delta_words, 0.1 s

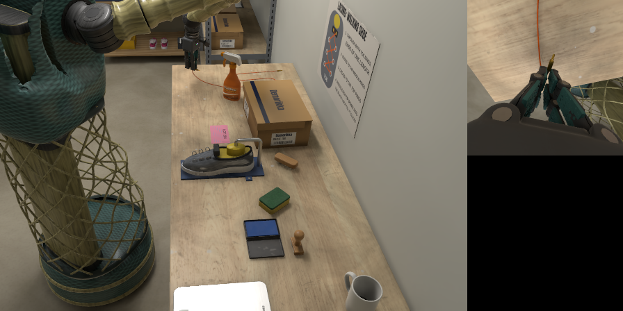R -171 923 1807, -5 100 1, -42 -1 -91, 6. Base. Camera 1032, 2 63 77, 100 -4 0

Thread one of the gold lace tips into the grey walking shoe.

R right 0 tipaway 0 close 6 B494500497
